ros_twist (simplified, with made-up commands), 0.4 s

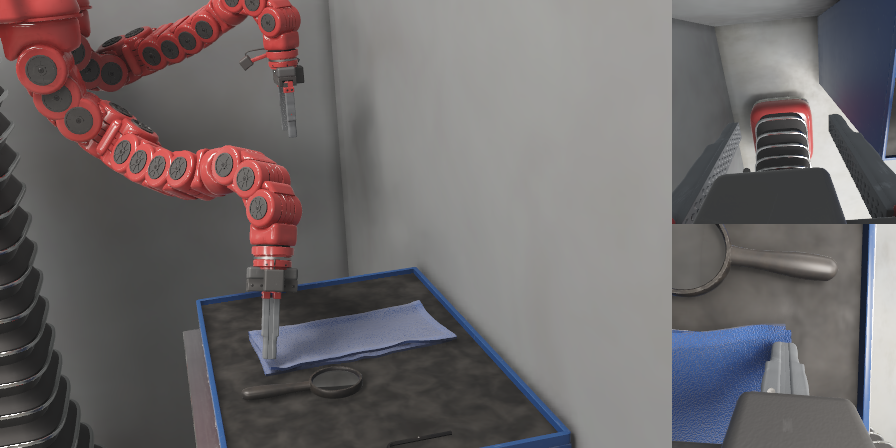R 437 -643 32, -18 -34 -92, -98 6 16, 0. L 590 -66 285, 0 0 -100, 0 -100 0, 80. Camera 314 -1892 638, 19 93 -30, 97 -22 -7

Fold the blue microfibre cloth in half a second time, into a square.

right_twist: {linear: {x: 0.045, y: 0.108, z: 0.060}, angular: {x: 0.17, y: -0.21, z: -0.02}}
right_gripper: {position: 0.040}
left_twist: {linear: {x: 0.000, y: 0.000, z: 0.000}, angular: {x: 0.00, y: 0.00, z: 0.00}}
left_gripper: {position: 0.080}
